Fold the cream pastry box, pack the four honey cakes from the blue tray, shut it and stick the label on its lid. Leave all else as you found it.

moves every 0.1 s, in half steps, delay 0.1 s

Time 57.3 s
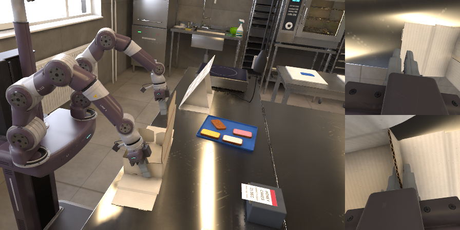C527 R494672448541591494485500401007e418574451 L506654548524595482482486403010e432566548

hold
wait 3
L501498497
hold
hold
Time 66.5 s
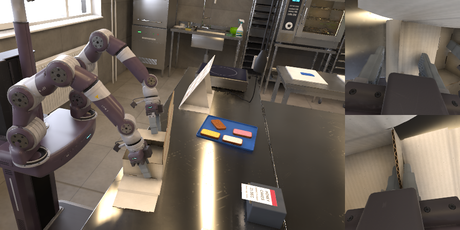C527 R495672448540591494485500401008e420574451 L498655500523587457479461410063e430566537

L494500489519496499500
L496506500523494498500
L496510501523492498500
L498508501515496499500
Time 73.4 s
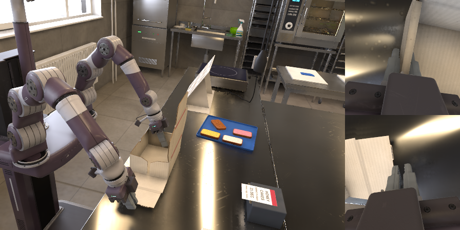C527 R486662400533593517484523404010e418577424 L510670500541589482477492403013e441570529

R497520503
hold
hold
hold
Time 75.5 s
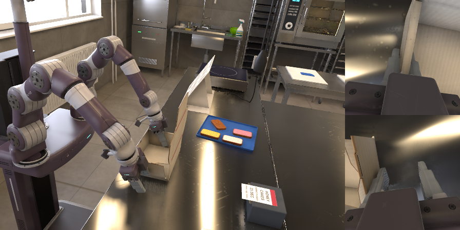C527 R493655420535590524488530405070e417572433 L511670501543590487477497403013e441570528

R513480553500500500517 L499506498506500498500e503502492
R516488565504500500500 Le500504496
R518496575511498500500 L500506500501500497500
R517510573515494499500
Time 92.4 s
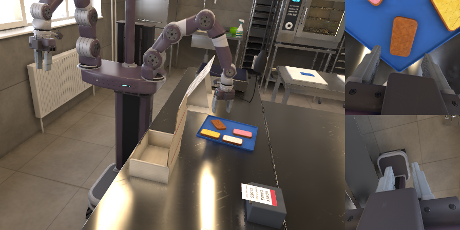C527 R371598519497599487403500525034e391512587 L582652563500600500404500473076e543538569

hold
L497498499
hold
hold
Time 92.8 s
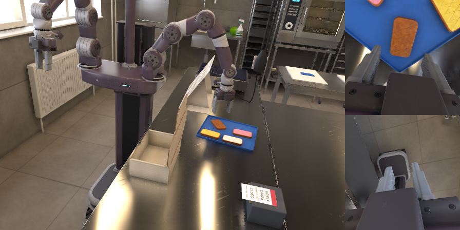C527 R372598519497599487403500525034e391512587 L583652562500600500404500473076e544538569

hold
L499528496500502500500
L500558494
L500572494500502500500
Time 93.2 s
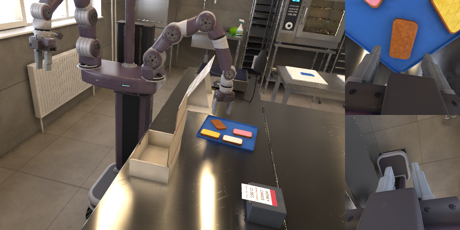C527 R371598519497599487403500525034e391512587 L583654562500600500404500473076e545539568

L500568496
L497562499
L496550500
L496528501
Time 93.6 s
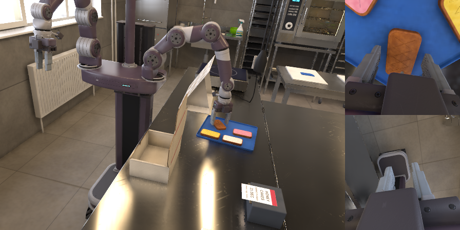C527 R372598519497599487403500525034e391512587 L583671561499600500403499474076e552550566

hold
hold
hold
L500498500500500500474
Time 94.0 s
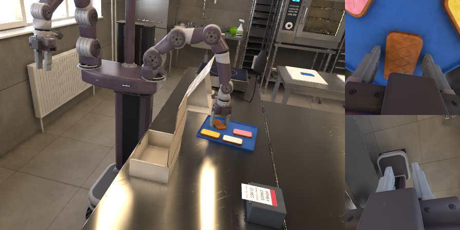C527 R371598519497599487403500525034e391512587 L583673561500600500403500474076e553553566

hold
hold
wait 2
L498498501500502500492
hold
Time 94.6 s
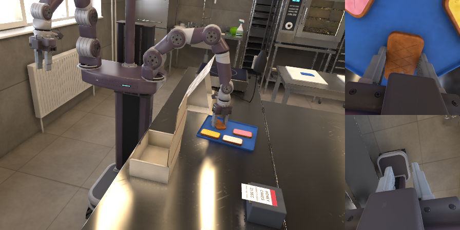C527 R372598519497599487403500525034e391512587 L583673561500600500403500474055e553553566

hold
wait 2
L496496501
hold
hold
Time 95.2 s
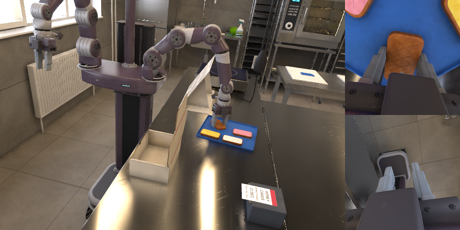C527 R372598519497599487403500525034e391512587 L583673561500600500403500475055e553553566

hold
L495460498
L483424494499496498500
L439426480500484500500
L392450464501472502500
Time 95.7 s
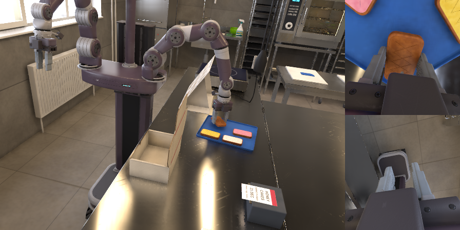C527 R372598519496599487403500525034e391512587 L582665560501600500404501474055e549546566

L369464453501466502500
L366472450499464503500
L365474453499466503500
L365474453499466503500
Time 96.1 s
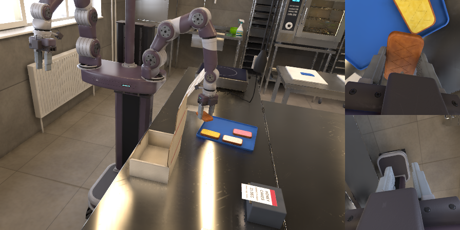C527 R371598519496599487403500525034e391512587 L557657552501600500412501452055e535534560

L366474450499464503500
L369476443499464503500
L386474424499464503500
L403474402499464503500
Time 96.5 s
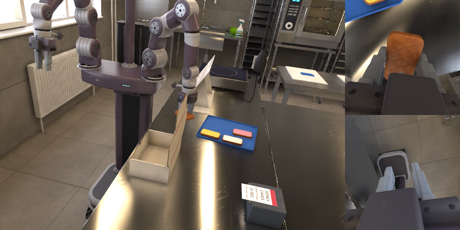C527 R371598519496599487403500525034e391512587 L529652541501600500427501432055e517527551

L420476385499460503500
L434480375499464503500
L445488367499470503500
L457494362497474503500
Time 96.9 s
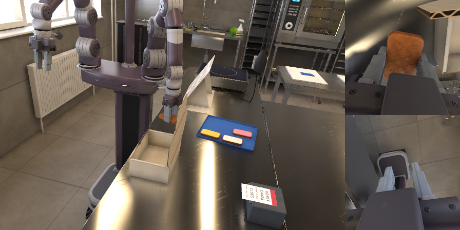C527 R371598519497599487403500525034e391512587 L513648521502600501445502416055e502525541

L465500362497476503500
L470502359496478501500
L472504359496478501500
L472504363498478501500
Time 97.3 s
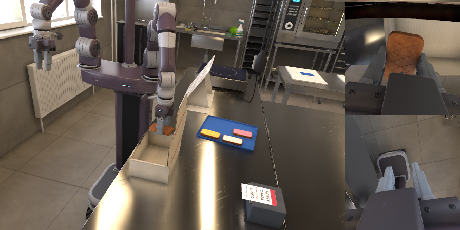C527 R371598519497599487403500525034e391512587 L504647489500600501464501407055e496532527

L475504383497482499500
L482502413496488500500
L490500450
L496498484498498501500
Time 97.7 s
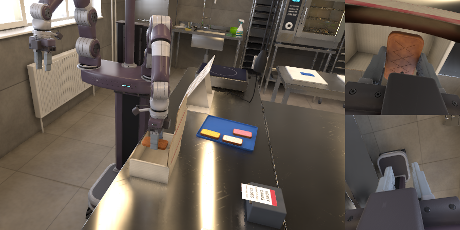C527 R371598519497599487403500525034e391512587 L499648464500600501476501403055e493544515

hold
hold
L503534497
L507572491500498500500
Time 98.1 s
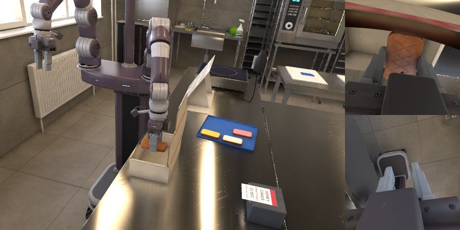C527 R371598519497599487403500525034e391512587 L498648462500600500477500403055e493545514

L508596493
L506598498
L501578504
L500550504
